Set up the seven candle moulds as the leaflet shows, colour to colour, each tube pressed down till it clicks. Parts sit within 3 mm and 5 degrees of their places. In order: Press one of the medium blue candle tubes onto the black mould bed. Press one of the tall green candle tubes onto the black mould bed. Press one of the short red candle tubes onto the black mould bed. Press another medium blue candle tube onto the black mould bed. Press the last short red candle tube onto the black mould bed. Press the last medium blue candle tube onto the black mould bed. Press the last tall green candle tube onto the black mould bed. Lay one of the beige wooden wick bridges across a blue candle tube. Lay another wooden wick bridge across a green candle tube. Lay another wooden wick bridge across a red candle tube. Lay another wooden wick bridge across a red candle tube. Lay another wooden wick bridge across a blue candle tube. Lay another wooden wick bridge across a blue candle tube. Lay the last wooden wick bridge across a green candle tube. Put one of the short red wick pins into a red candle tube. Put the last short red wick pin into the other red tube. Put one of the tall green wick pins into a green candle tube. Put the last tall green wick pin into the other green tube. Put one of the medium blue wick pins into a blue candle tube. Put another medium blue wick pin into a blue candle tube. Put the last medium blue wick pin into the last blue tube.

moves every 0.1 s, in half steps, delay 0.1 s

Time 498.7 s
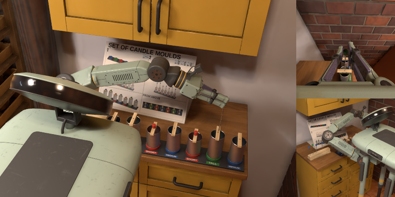C537 R568679495591534478478498403012e428690520

hold
R499502503502498499500
R499504503
R499504503
R501506502
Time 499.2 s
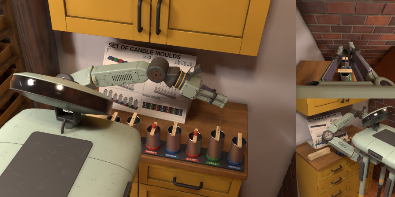C537 R568680495592534480479499402012e428689520

R501508502
R500510500
R498512501
R500512500
hold
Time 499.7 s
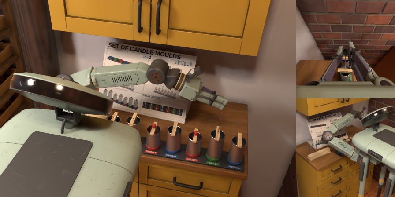C537 R568682496592534480479499402012e427690520

hold
hold
R500518500
R500536500
R500548500
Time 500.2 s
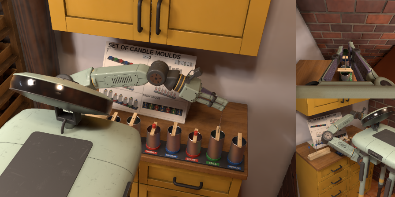C537 R568685496592534480479499402012e426691520

R499554498
R500558500
R500562500
R500558500
R499554498
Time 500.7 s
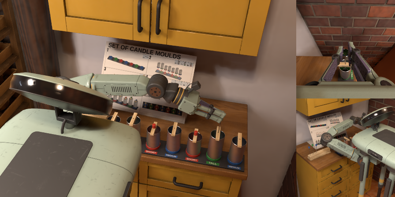C537 R568698495592534480479499402012e424694521

R499548498
R499542498
R501528502501500502500
R500518500
R500508500
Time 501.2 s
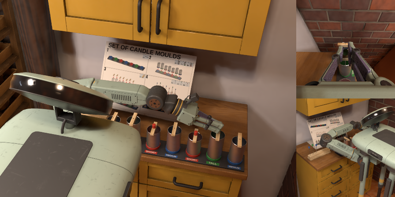C537 R568710495592534480479499402012e423695521

hold
hold
hold
R500500500500500500510
R500500500500500500509
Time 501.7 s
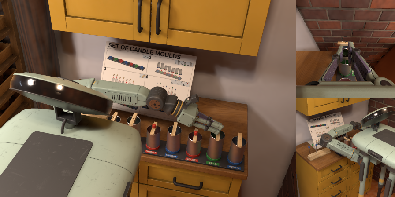C537 R568711495591535480479499402013e423695521

hold
hold
hold
hold
R500482500
R496464501
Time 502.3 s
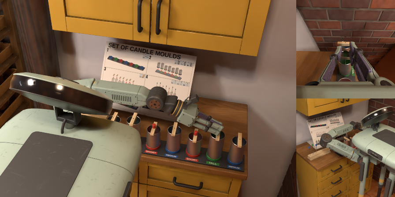C537 R568710495591535480479499402022e423695521

R481462506
R462474517501498502500
R436484530500494506500
R419490536501494508500
R406494541499494509500
